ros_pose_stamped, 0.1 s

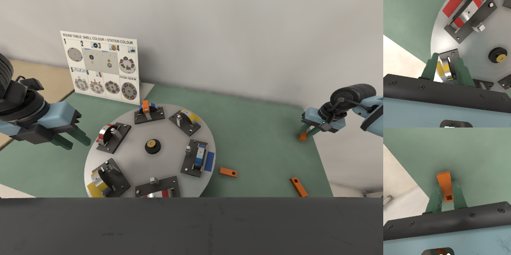R 490 -496 843, 0 0 -100, 50 87 0, 21. L 352 312 1008, 1 0 -100, 26 -97 0, 36. Base. Head 0 54. Camera 181 0 1315, 59 0 -81, 0 -100 0
right_pose: {position: {x: 0.4895, y: -0.4958, z: 0.8427}, orientation: {x: 0.257, y: 0.966, z: -0.001, w: 0.000}}
right_gripper: {position: 0.0208}
left_pose: {position: {x: 0.3522, y: 0.3124, z: 1.0083}, orientation: {x: 0.991, y: 0.131, z: 0.004, w: 0.001}}
left_gripper: {position: 0.0358}
base: {forward: 0.0000, left: 0.0000, turn_left: 0.000}
head: {pan: -0.002, tilt: 0.944}

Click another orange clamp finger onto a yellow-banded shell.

right_pose: {position: {x: 0.4916, y: -0.4718, z: 0.8607}, orientation: {x: 0.193, y: 0.981, z: -0.001, w: 0.001}}
right_gripper: {position: 0.0000}
left_pose: {position: {x: 0.3521, y: 0.3124, z: 1.0083}, orientation: {x: 0.991, y: 0.131, z: 0.005, w: 0.001}}
base: {forward: -0.0001, left: 0.0002, turn_left: 0.000}
